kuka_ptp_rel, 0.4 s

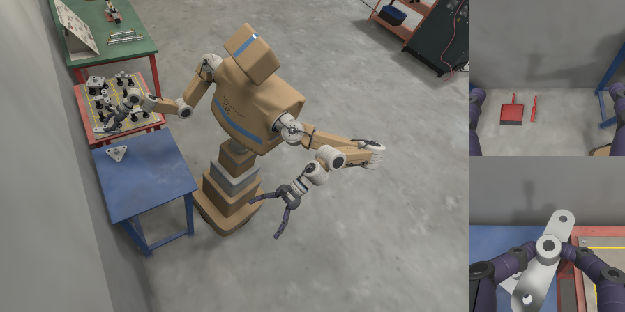R joints 31 3 13 96 20 -78 70, 582 -426 162, 72 -18 -67, -25 -97 0, 18, tips 0 -16 145, 0 18 146. L joints 53 116 -25 135 -53 6 -149, 368 455 368, 78 -8 -63, -16 -99 -7, 126, tips 0 75 146, 0 -74 147. Torso joints 567. Base. Camera 720 541 1171, -45 -35 -82, -74 66 12

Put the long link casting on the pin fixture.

R: PTP_REL {A1 -2.61, A2 11.50, A3 -1.11, A4 -1.27, A5 6.36, A6 -0.33, A7 9.38}
R: GRIP(3.0)
L: PTP_REL {A1 -0.09, A2 -0.02, A3 0.16, A4 -0.12, A5 -0.06, A6 0.10, A7 -0.02}
